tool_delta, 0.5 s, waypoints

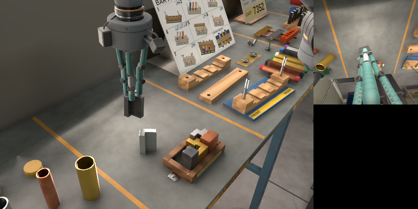R -63 412 622, -2 100 0, 3 0 100, 23. Base. Camera 567, 0 59 81, 100 0 0

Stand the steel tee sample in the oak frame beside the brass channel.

R445468488500495587477 B500500500
